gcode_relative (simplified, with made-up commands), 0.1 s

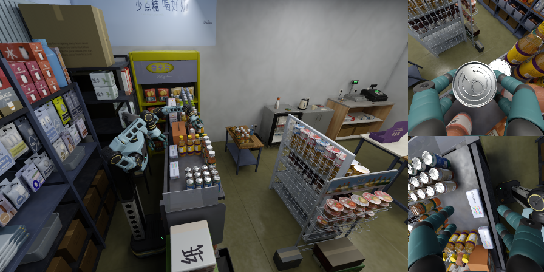R 282 -296 291, 21 -7 -97, -93 28 -22, 74, tips 18 -45 131, 19 45 131, -19 45 131, -19 -45 131. L 641 163 167, 52 -37 -77, -58 -81 0, 52, tips 19 32 131, 19 -36 131, -19 -36 131, -19 32 131. Base. Camera 391 -1292 926, 17 85 -50, 98 -20 0

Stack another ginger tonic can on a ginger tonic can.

T2 G91 G1 X-0.4 Y0.6 Z0.2 A0.0 B0.0 C0.0 S36.7
